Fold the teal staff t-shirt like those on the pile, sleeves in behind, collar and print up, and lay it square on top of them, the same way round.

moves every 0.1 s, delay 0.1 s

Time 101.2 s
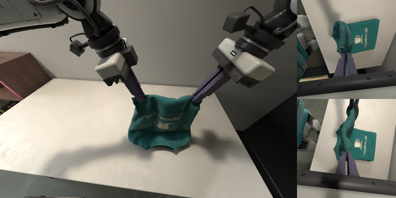C544 R538560312467594509502491600006e619526270 L492560313534594508502491600007e397507290

R499489479 L500489479
R499490479499499502500 L500490479499501498500
R499490480499499503500 L501490481
R498491482 L500491482499500498500
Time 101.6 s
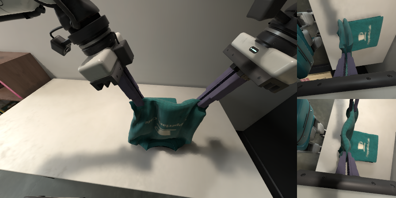C544 R537555303464593508503492600006e622525265 L492555304537593507502492600007e394505287

R499492483500500502500 L500492482499500498500
R499493484 L500493483499500498500
R499494485499500502500e504497492 L501494485
R499495487e504496492 L500495488500501499500
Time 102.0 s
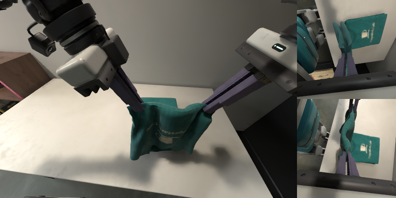C544 R537551295461592508503492600006e624524262 L493551296540592506502492600007e392504284

R499497492 L500497492499501499500
hold
hold
hold
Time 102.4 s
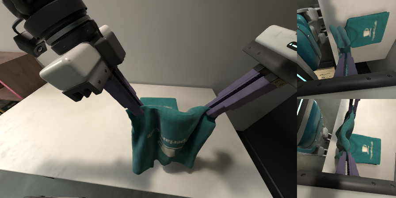C544 R537550291460591508503493600006e625523260 L493550292541591505503493600007e392504283

hold
hold
hold
hold
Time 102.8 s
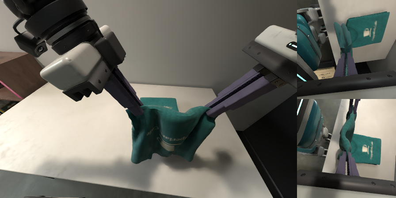C544 R537550291460591508503493600006e625523260 L493550292541591505503493600007e392504283

hold
hold
hold
hold
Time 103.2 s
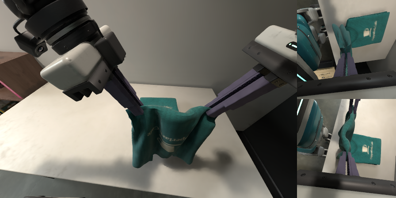C544 R537550291460591507503493600006e625523260 L493550292541591505503493600007e392504283

hold
hold
hold
hold
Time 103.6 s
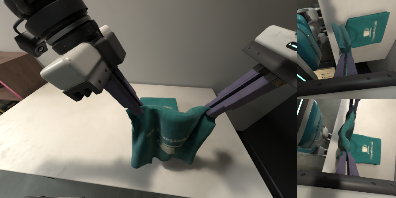C544 R537550291460591507503493600006e625523260 L493550292541591505503493600007e392504283

hold
hold
hold
hold
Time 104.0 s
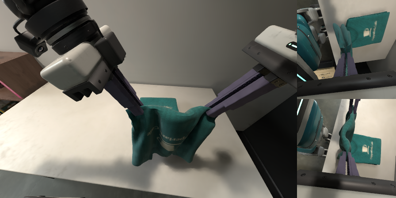C544 R537550291460591507503493600006e625523260 L493550292541591505503493600007e392504283

hold
hold
hold
hold
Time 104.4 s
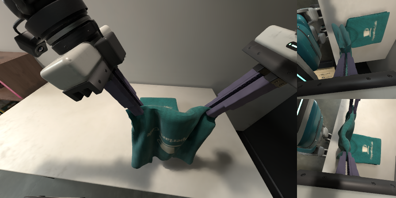C544 R537550291460591508503493600006e625523260 L493550292541591505503493600007e392504283

R500501500 L500501500
R500503500 L500503500
R500504501 L500504500
R500504501 L500504501
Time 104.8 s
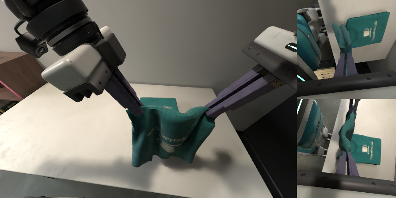C544 R537550291460591508503493600006e625523260 L493550293541591505503493600007e392504284

R500504501 L500504501
R500504501 L500504501
R500504502 L500504502
R500504504 L500504504e499499499
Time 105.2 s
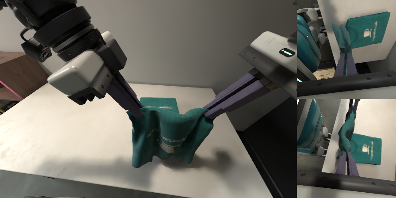C544 R537552292460591507503493600006e625524260 L493552293541591505503493600007e391505284

R500504507 L500504507
R501504510 L500504511
R501505514 L500505514
R500505516 L501505516
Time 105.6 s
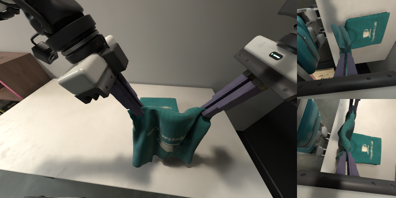C544 R537554295460591507503493600006e625525261 L493554296541591505503493600007e391505284

R500505518 L501505517
R501506519 L500506519
R501507521500500500500 L500507521
R501508523 L500508523500499501500
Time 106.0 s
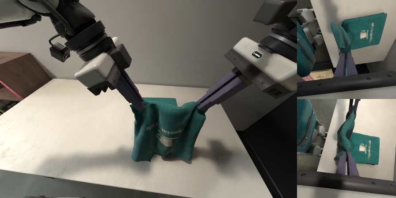C544 R537557303460591507503493600006e623527264 L493557304541591505503493600007e392508287

R501509525500500499500 L500509525499499501500
R501509527499500499500 L501509527
R501511528 L501510528
R501512528 L500512529500500501500e509505508
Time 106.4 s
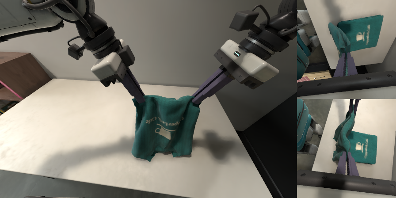C544 R537561314461592506502495600006e620528269 L493561315540592504502495600007e395511290

R502513529500501499500 L500514529e511503508
R502515529500501498500 L501515529500500502500
R501517530501500498500 L500517529
R501519530501500498500e488503513 L500518530501499502500
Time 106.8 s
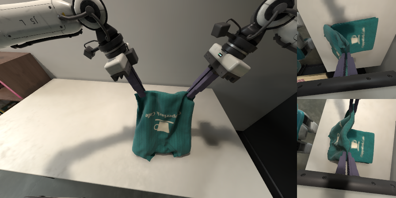C544 R538567326462592505503496600006e615530275 L493567327538593503503496600007e400513294

R502520530501500498500e488502512 L500520530501499502500
R502520529501500498500 L500521529501500502500
R502521528501501497500 L499522529501500502500
R502521528502501497500 L500521528502499503500
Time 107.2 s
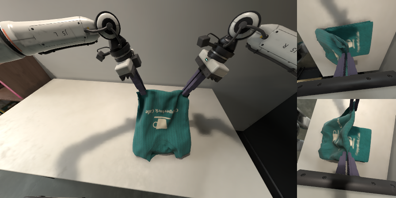C544 R539576339465594505502495600006e609532281 L493576340535594503503495600007e406518299

R502523527502501497500 L500522527503499503500
R503524526502501496500 L500523526503500503500
R502524525503500496500 L499524525502500503500
R502524524503500496500 L499525525502499503500
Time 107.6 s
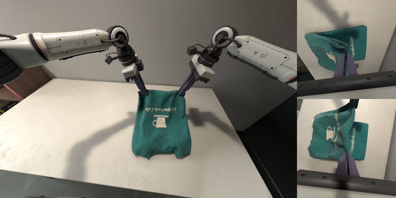C544 R540586351470595507503493600006e602535286 L493586353531595506503493600007e413522303

R503524524502501496500 L499525524503499504500
R503524523502501497500 L499524523503500504500
R502525522503500496500 L499524522503500504500
R503524522503500496500 L499524521503499504500
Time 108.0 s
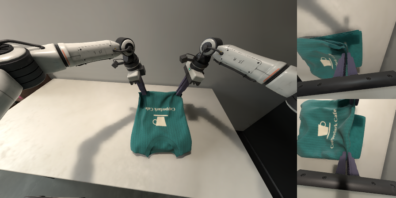C544 R541597362475596510503491600006e595538291 L492597363525596508503491600007e421527306

R502523520503501496500 L499524520504499504500
R503524519504501495500 L498524520504499504500
R503523518504501495500 L499522518503499504500
R503521517503501496500 L499521517503499504500
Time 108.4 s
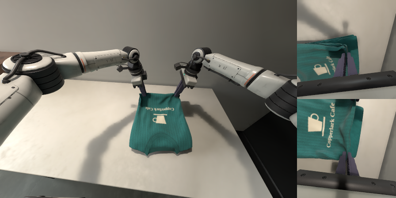C544 R542608371482597514502486599006e587542294 L492608372519597513503486599007e429533308

R502519515503501496500 L499519516504499504500
R501517514503501496500 L498517514504499503500
R501514512503501497500 L499514512504500503500
R502513511504500497500 L499513511503500503500
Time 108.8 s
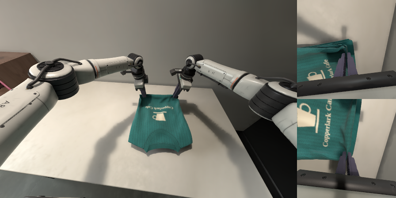C544 R543616377488598518503483598006e580545296 L491616379513598517502482598007e437538308

R503511510504500497500 L500511510503499503500
R501510509503501498500 L499510509504499502500
R501508508503501498500 L499509509504500502500
R501507507503500498500 L499508507503500502500
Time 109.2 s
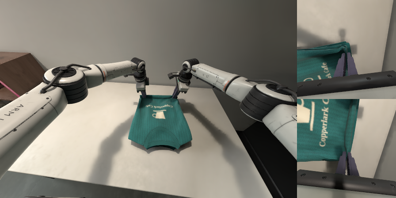C544 R543621382492597522503478598006e575547297 L491621383509597522502478598007e442541308

R501505504 L500504504
R500503502501500499500
R500501501
hold
